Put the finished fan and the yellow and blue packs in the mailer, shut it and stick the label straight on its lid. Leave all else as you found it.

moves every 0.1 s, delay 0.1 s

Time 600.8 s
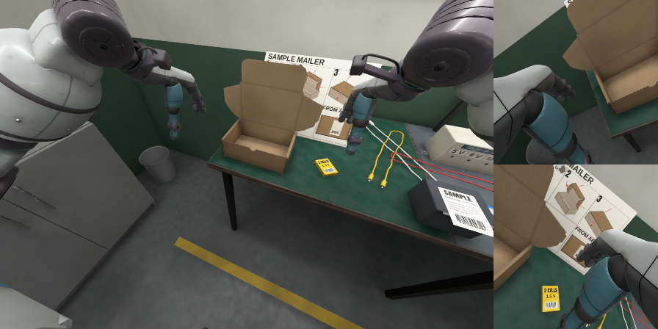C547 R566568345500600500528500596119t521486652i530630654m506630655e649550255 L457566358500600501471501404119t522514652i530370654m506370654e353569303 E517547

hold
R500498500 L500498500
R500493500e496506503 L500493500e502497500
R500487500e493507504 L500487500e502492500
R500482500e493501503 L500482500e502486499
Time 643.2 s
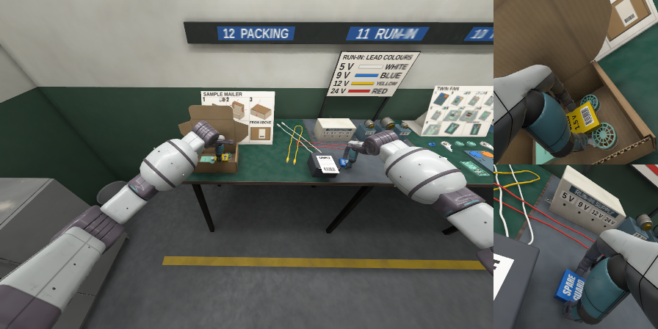C546 R631657410500600500526500597030t521522653i522591655m509554581e644597271 L464651414500600500499500400027t521472653i522407654m509444578e393615298 E500546

R497458499500499500500m500501498
R491451497 L499495500t500500499i500499500
R485451493499499500500 L500488500t500501500i500499500
R480452492499499500500 L500475500t500505500i500495500m500500501
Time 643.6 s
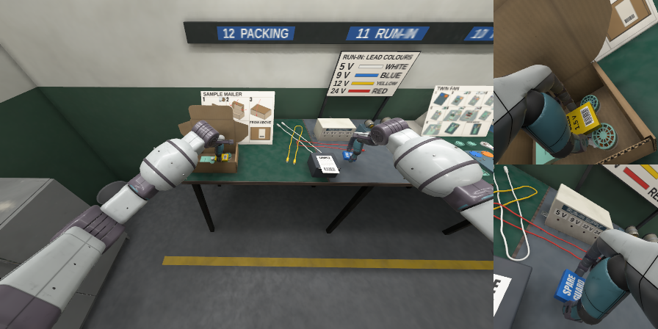C546 R630642410500600501525499597030t521522653i522591655m509555579e647591271 L464650414500600500499500400029t521474653i521405654m509444578e393615298 E500546

R478452491499498500500 L500463500t500509500i500494500m500501506e495485511
R477452490 L495455497500500498500t500507500i500496500m500500507
R476452490499498501500e505485504 L486453491500499493500i500500501m500500507
R476451490e503484506 L476456485500498488500i500502500m500500507
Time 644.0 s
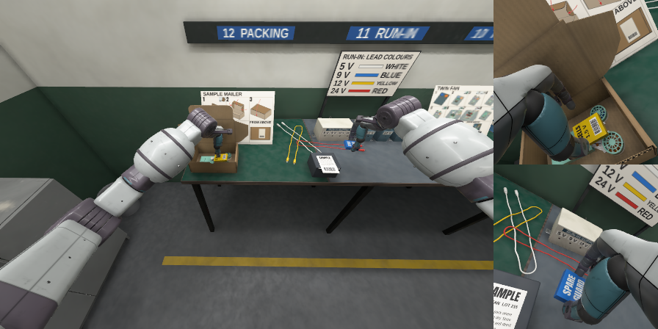C546 R621621406500600500523500597030t521522653i522591655m509555579e650585271 L463635414501600501499501400039t521481653i521400654m509445583e390609301 E500546

R476451490499498500500e501486508 L466461482500497484500m500501506
R474453490e499488511 L459466486501497481500m500501505
R471456491499498500500 L454472493501497481500
R465463494 L451474500501497481500
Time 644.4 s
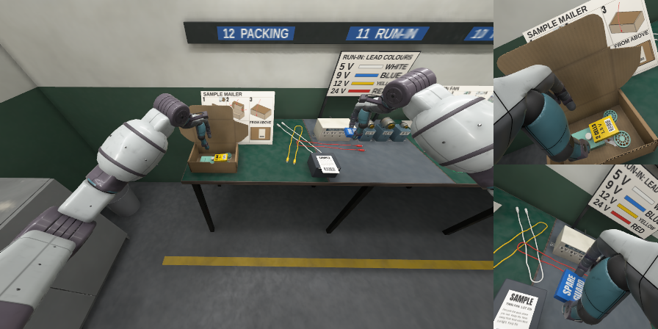C546 R609598401500600501520499598030t521522653i522591655m509555579e651578276 L449615407526597503504502400038t521482653i521402654m509446592e373607289 E500546

R457474497499498501500 L449478506500497481500
R450489500499498501500 L448481510501497481500
R447502503499498500500 L447482513501497481500
R446511504499498500500e478510524 L448486516501496481500
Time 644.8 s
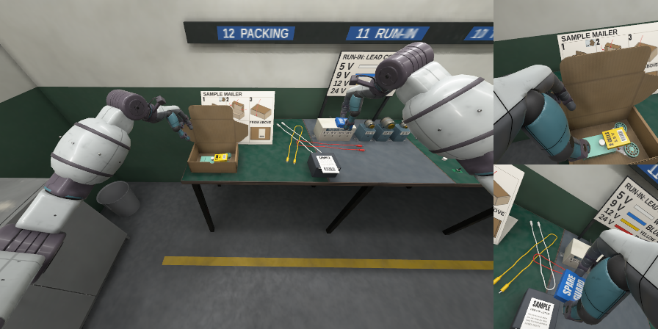C546 R593588399500600501518500598030t521522653i522591655m509555579e646579283 L430606409548587506508502400038t521482653i521402654m509446592e366606282 E500546

R448514504500498500500 L451490520502496481500
R449515504500498500500 L455498525502497482500
R448517504499498500500 L461505530501497483500
R448516506500498500500 L470509530501497486500
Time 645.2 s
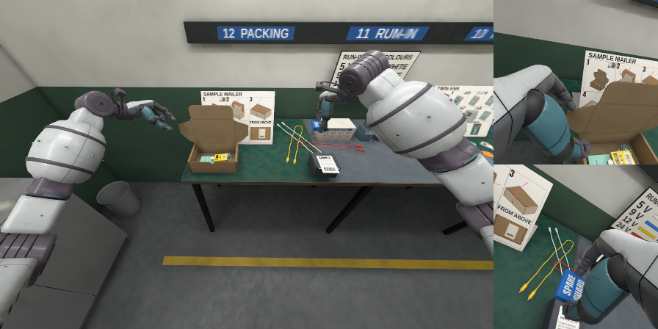C546 R570594401500600500515500599030t521522653i522591655m509555579e636584293 L410601418570570510513501401038t521482653i521402654m509446592e366607280 E500546

R449516506500498500500e472510521 L479509524501497490500
R449515504e471509521 L489506515501498494500
R449514503500498500500e469510520
R448515503e468511519 L500501500
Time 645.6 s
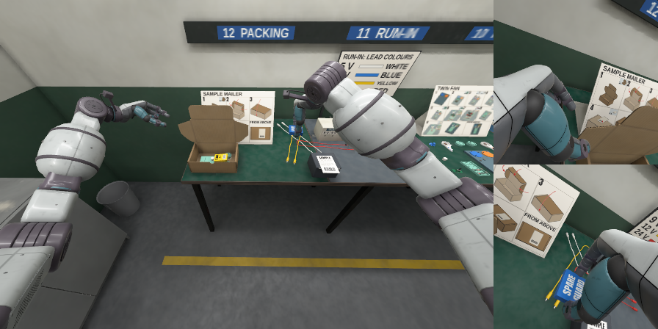C546 R544601403500600499513501599030t521522653i522591655m509555579e619590305 L400603428581557513515500401038t521482653i521402654m509446592e371607286 E500546

R448514504501498500500e467510519
R448516504e466510517
R448516505500498500500e464509516
R449514505e463507516
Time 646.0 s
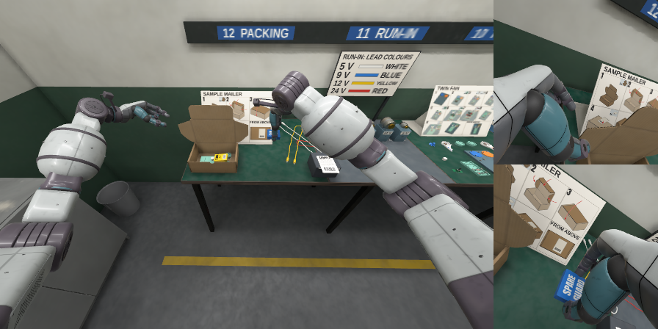C546 R525607404500600500510500599030t521522653i522591655m509555579e608593311 L400604428581558513516500401038t521482653i521402654m509446592e371607286 E500546

R449515504500498500500e463508514
R449515504501498500500e463507513 L500500500
R448514504e462505512
R448516504501498501500e461505511
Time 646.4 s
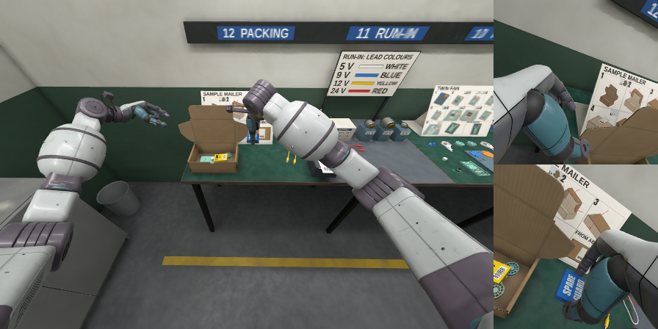C546 R499614406500600499507500600030t521522653i522591655m509555579e587597319 L400603428581558513516500401038t521482653i521402654m509446592e371607286 E500546

R449515504e461504509
R449515504500498500500e459503508
R449515504e458502508
R449516504501498500500e458501506
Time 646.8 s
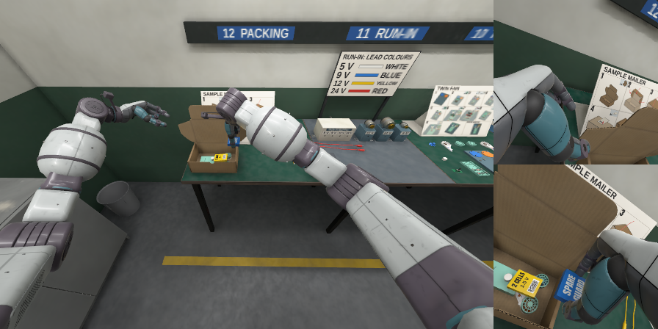C546 R480620408500600499505501600030t521522653i522591655m509555579e573598323 L400603428581558513516500401038t521482653i521402654m509446592e371607286 E500546

R449515504e458500505
R450513504501498501500e458498504
R452514504e459499502
R459512504e464497501
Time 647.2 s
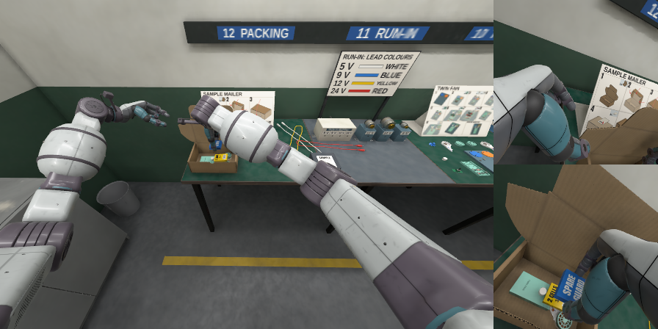C546 R455627410500600499502501600030t521522653i522591655m509555579e550597325 L400604428581558513516500401038t521482653i521402654m509446592e371607286 E500546

R470509502501499500500
R483505501
hold
hold
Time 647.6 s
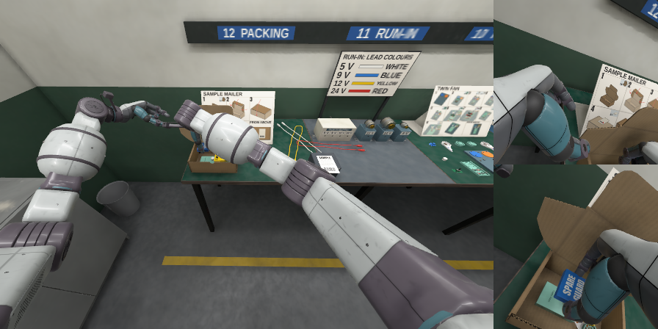C546 R443630411500600500501500600030t521522653i522591655m509555579e542596325 L400603428581558513516500401038t521482653i521402654m509446592e371607286 E500546

hold
hold
R496509501
R492518502e496498501
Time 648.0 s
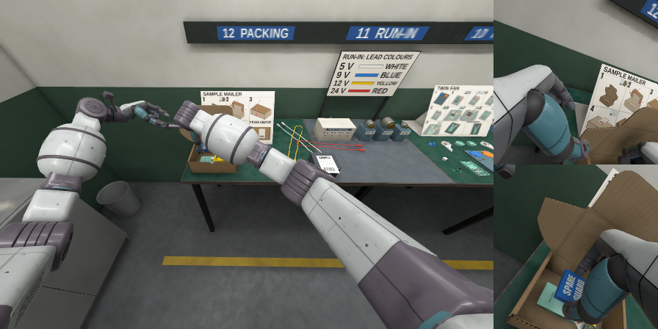C546 R443630411500600500501500600030t521522653i522591655m509555579e542596325 L400603428581558513516500401038t521482653i521402654m509446592e371607286 E500546

R493527502e499496502
R497531502e500502499
R499531501500499501500e499509495
R500528500e499511494
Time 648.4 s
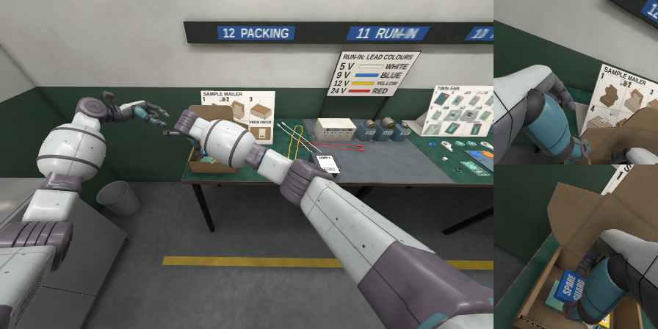C546 R441641412501600500501500600030t521522653i522591655m509555579e541596325 L400603428581558513516500401038t521482653i521402654m509446592e371607286 E500546

R500520500
R500516499
R499507500
R500502500
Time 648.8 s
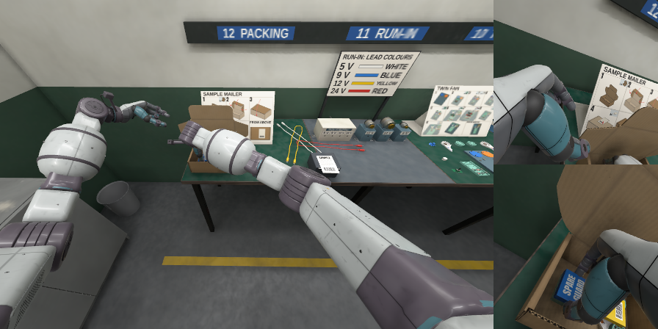C546 R441651412500600500500500600030t521522653i522591655m509555579e540600323 L400604428581558513516500401038t521482653i521402654m509446592e371607286 E500546

hold
hold
Rt502512498i502487498m500501500 Lt500498500i500502500
Rt500504500i500496500 L499501501t500495500i500505500
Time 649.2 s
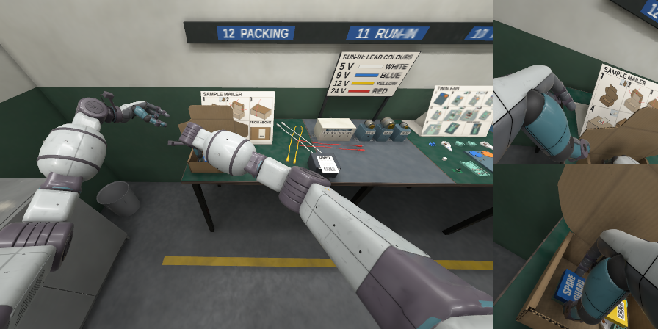C546 R441651412500600500500500600030t521522653i522591655m509555579e540600323 L400604428581558513516500401038t521482653i521402654m509446592e371607286 E500546

Rt500499500i500501500m500499500 Li500508500
R500499500m500499500 L500500500t500496500i500505500
R500491500 Lt500497500i500504500
R500481500t500499500i500501500 Lt500497500i500504500
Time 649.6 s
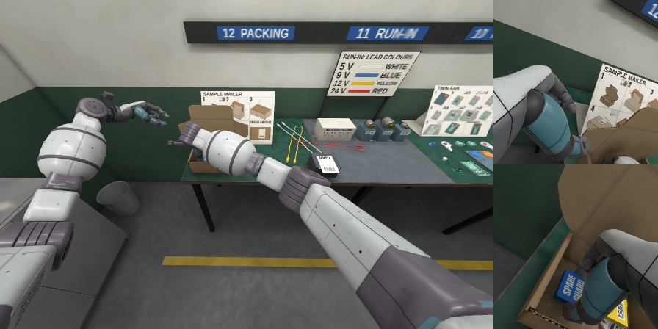C546 R441650412500600500501500600033t521520653i522593655m509554579e540600323 L400604428581558513516500401029t521477653i522409654m509446592e371607286 E500546

R500469500t500497500i500502500 Lt500497500
R501460499t500494500i500507500m500500504e505484509 Lt500496500i500502500
R507454496500501503500t500494500i500507500m500500507e515486509 Li500503500
R516454491500502507500t500497500i500505500m500500507e528494505 Lt501500500i500500501
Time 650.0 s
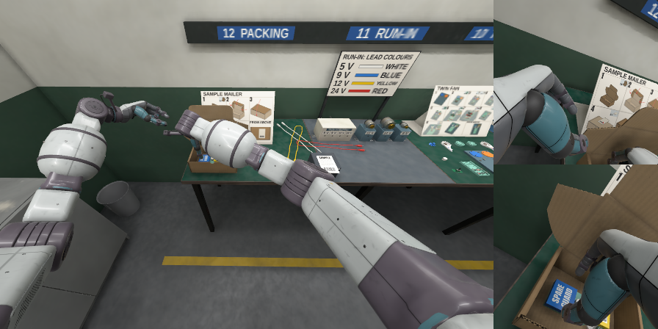C546 R441636411499600500501500600039t521516653i522598655m509554581e541596325 L400604428581557513516500401025t521474653i522412654m509446592e371607286 E500546

R528459486501502511500m500500508 Lt500499500i500501500
R536464483501502514500t500501500m500500507 Li500499500
R544470487500503516500
R547473493500503517500m500500503e556516484
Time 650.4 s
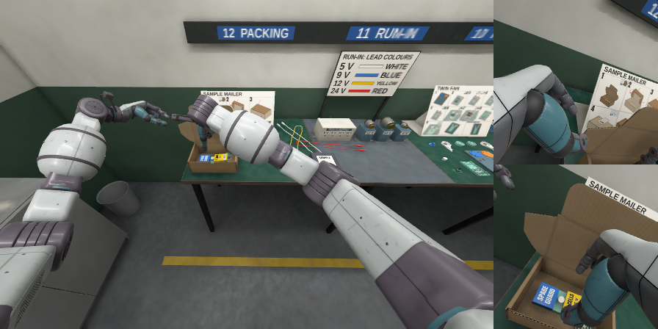C546 R453618405481598503504498600042t521515653i522601655m509554591e558597325 L400604428581558513516500401023t521473653i522412655m509446592e371607286 E500546

R550478500501502517500e555514481
R552481505501502516500e552513479
R553483508500503516500e548512477
R553484509501503517500e544512475
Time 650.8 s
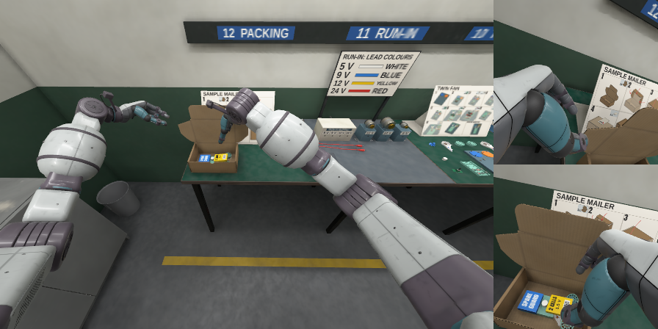C546 R476607406456589506509498600042t521515653i522601655m509554593e586605315 L400604428581558513516500401023t521472653i522412655m509446592e371607286 E500546

R552485511501503517500e541511474
R552488513501503517500e538510474
R551492519501503517500
R549497524502503517500
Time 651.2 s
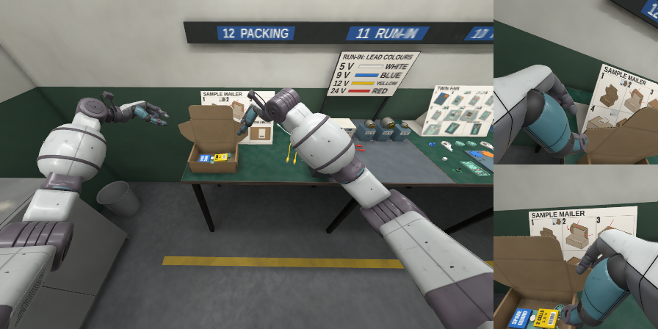C546 R495601411438578510514498599042t521515653i522601655m509554593e599608306 L400604428581558513516500401023t521472653i522412655m509446592e371607286 E500546

R544504528502503516500
R538510530502502515500
R528510525501502512500
R518507518501502508500
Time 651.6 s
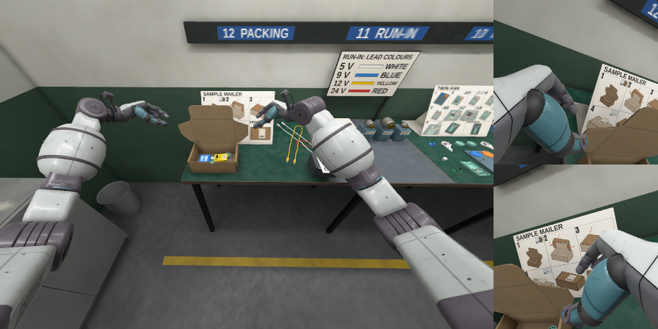C546 R512602424422561513517500599042t521515653i522601655m509554593e607612298 L400604428581558513516500401023t521472653i522412655m509446592e371607286 E500546

R508504509
hold
hold
hold
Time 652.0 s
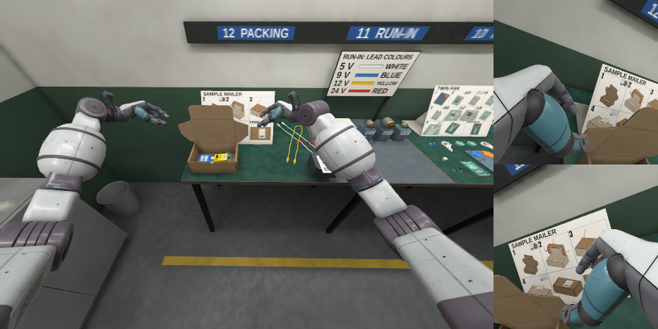C546 R516603427420558515518500598042t521515653i522601655m509554593e607613297 L400604428581558513516500401023t521472653i522412655m509446592e371607286 E500546

R493505501t501502500i500498500 L505506502t500499500i500502500
R485510502t500505500i500495500 L510511505t500496500i500505500
R477516503500499500500t500508500i500492500 L516517507
R472518504t500510500i501490500e483506505 L520519508500501500500t500496500i501505500
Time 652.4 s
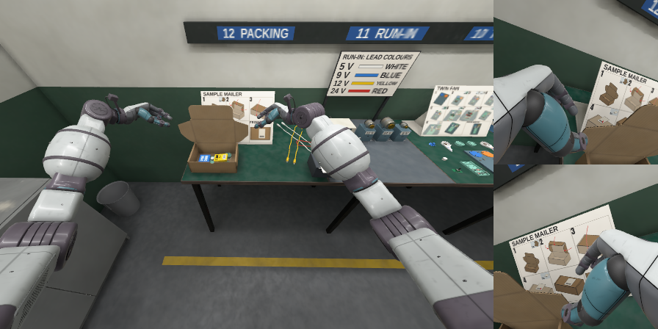C546 R510607428419557514517500598035t521519653i522596655m509554593e603615298 L404608430581557513516500401018t521469653i523415655m509446592e374609287 E500546

R471519504t500511500i501489500 L523520507t500496500
R475516504t500510500i501489500 L521517505t500499500
R481514502t500509500i500495500 L517513503t500494499i500507499m500500498
R485511501t500503500i500495500 L513509502t500499500i499500500m500500501
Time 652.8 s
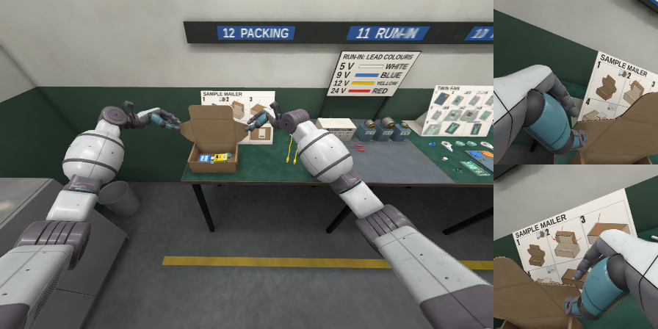C546 R500614429419557514517500599018t521530653i523585655m509554593e597617300 L412615432581558512515500401014t522467653i523418655m509446592e378612289 E500546

R492505501t500503500 L507505501t500497499i500503499m499500500
Rt501502499i501495499m500500499 Lt500501501i500497501m500500501
R500500500t500501500i500499500m499500500 Li500498500
hold
Ri500500501m500500501 Lt500499500i500502500
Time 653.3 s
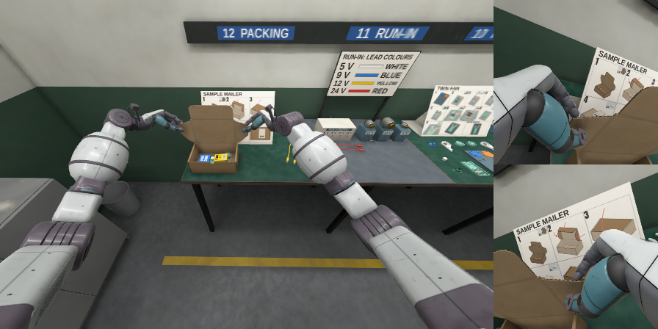C546 R497616429419557514517500599012t521534653i523580655m508554592e594618300 L415617433581558512515500401012t522465653i523419655m509446592e380613289 E500546

Rt500504500i500496500 Lt500495500i500504501
Rt500505500i501494500 Lt500494500i500504500
Rt500505500i501494500 Lt500495500i501506500
Rt500505500i501494500 Lt500495500i501507500
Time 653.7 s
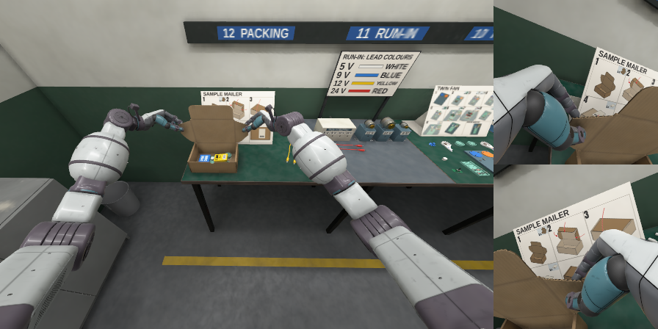C546 R497616429419557514517500599007t522538653i524576655m509554593e594618300 L415617433581558512515500401006t522460654i523423655m509446592e380613289 E500546

Rt500505500i501494500 Lt500495500
Rt500505500i501494500 Lt500495500i501506500
Rt500505500i501494500 Lt500495500i501506500
Rt499505500i500494500 Lt500495500i501506500
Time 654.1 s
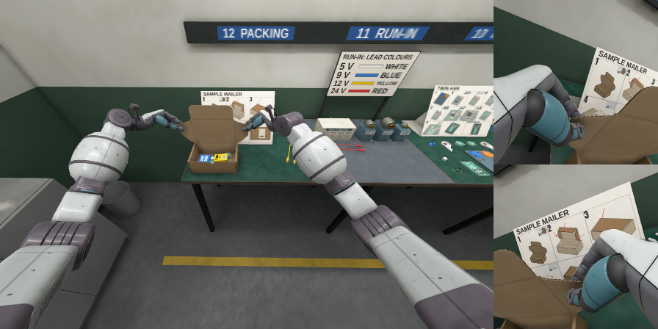C546 R497616429419557514517500599000t522544653i525570656m509554593e594618300 L415617433581558512515500401000t522455654i525430656m509446592e380613289 E500546

Rt500505500i500499500 Lt500497499i500503499
Rt500505500i500501499 Lt500493497i501507497m500500498
Rt501503499i501494499m500500499 Lt501486494i502512494m500501496
Rt501508497i502487496m500500497 Lt502482493i502512494
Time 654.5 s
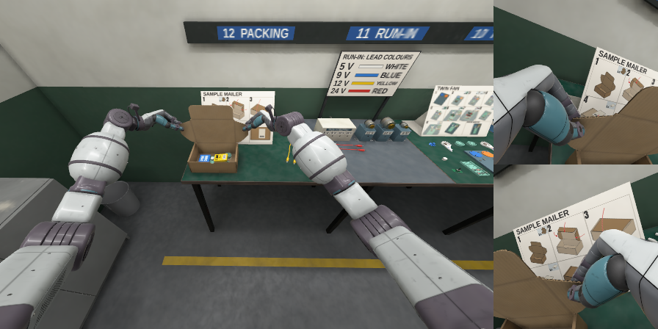C546 R497616429419557514517500599000t521548654i525569655m509554593e594618300 L415617433581558512515500401000t522455654i525436655m509446591e380613289 E500546

Rt501513495i503480494m500499496 Lt501480493i502513494m500500496
Rt501516494i503482493m500500496 Lt502482495i503516495m500500496
R500500499500501500500t501517494i503482493m500500496 L499499499500498500500t502483495i503517494m500500496
R499501495500507500500i503483494m500500496 L500500495500492500500t502484495i503518493m500500496
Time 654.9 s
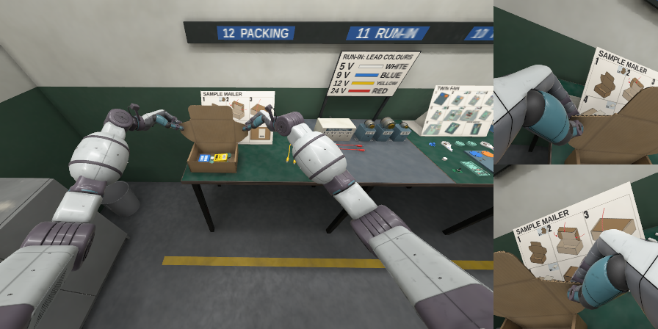C546 R497616429419557514517500598000t522547653i525565655m509554589e594618300 L415617433581558513515500401000t521451653i525434655m509446586e380613289 E500546

R498501491500514500500m500500496 L501500491500485500500
R496500489500518500500m500500496 L501500489500482500500m500500496
R495500489500519500500e477524485 L502501489500482500500
R494500490501519500500m500500496 L504501490500482500500
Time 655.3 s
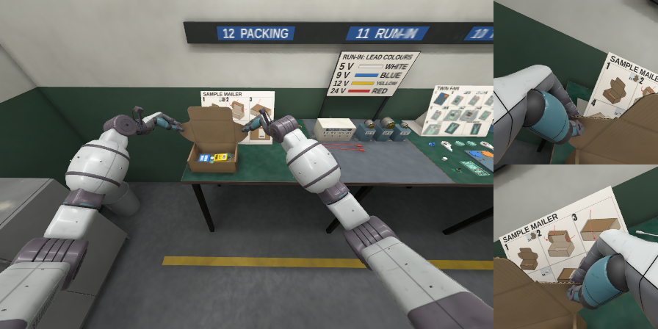C546 R497616426425557533541501591000t522547653i527564655m509554583e587628294 L415616430575558532539500408000t520451653i525434655m509446581e376620278 E500546

R494500490501518499500 L506501490500482500500i503517494m500499498
R493500489500518499500 L508500490500482500500
R491499489500519500500t502517494m500501498e464517490 L509500489500482500500
R489500489500519500500e470510495 L511501489501481500500
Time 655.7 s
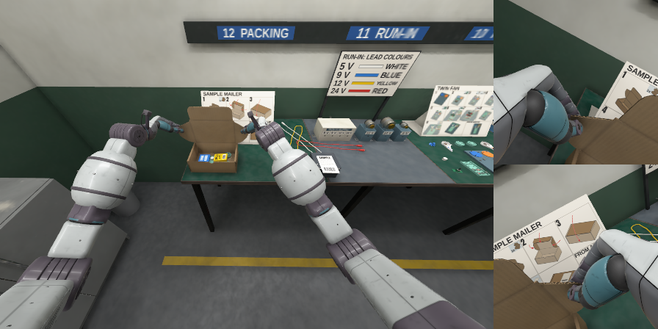C546 R496616422436557552564501577000t521548653i527564655m509554580e574636288 L416616425564558551563500422000t520450653i525433656m509445579e382629270 E500546

R487500488501519499500e477504502 L513501489501481500500
R484500487501519499500e479500506 L516501487500482501500e536525495
R482501486500518499500e479497508 L519502486500483501500t504486495i503519493m500499500e537522495
R480501485501513499500e486494509 L519502486501487500500
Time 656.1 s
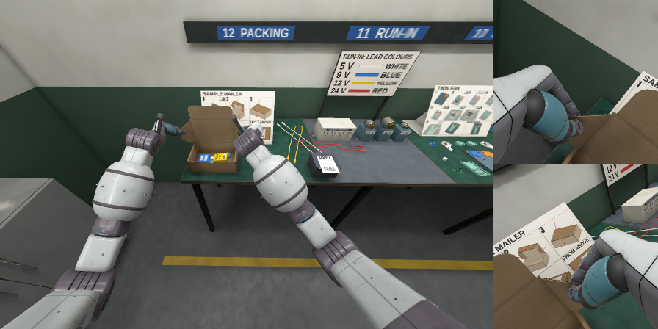C546 R491616417453557568582501557000t522547653i527565655m509555579e565637290 L420616420548557567581500442000t521450653i525433656m509445579e396640267 E500546

R479504485502508499500e494495507 L520505485502491500500
R479507485503505500500e493500502 L520508486503494500500
R481509486505504500500e490506495 L519509487504496500500
R486514485507502500500e496510487 L513514486506498500500
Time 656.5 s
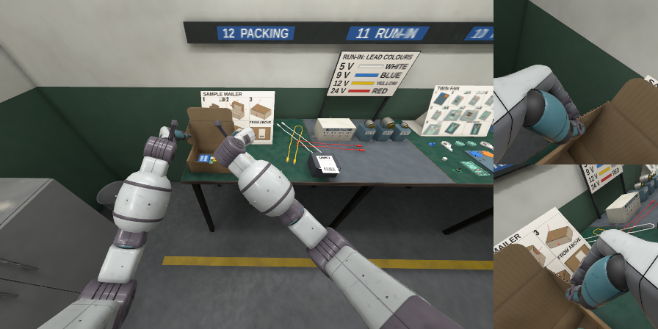C546 R484618411461553575588498547000t524545654i526565655m509555579e562637290 L427618414540553575587503452000t523453654i525433656m509444579e407647261 E500546

R491518484508499499500 L508519485509500500500
R494521484509498499500 L505521485510501500500t500482494
R494523485510498500500 L505523486509502499500
R494525488509498500500 L504525489509502499500
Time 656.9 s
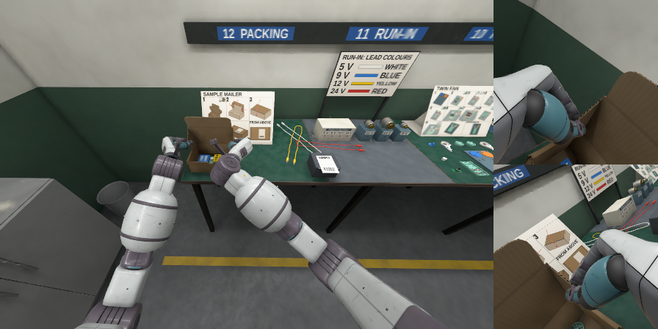C545 R483625405463541583589490544000t523545654i527566656m509555579e565643282 L428625408539542582588510453000t523453654i524432656m509444579e412653247 E500546

R494526490508497500500e510508485 L504526491509502499500
R495527492508497500500e511506487 L504527493508501499500
R495526494507497500500e508505488 L504526494507501500500
R495518497504497500500 L504518497504502500500
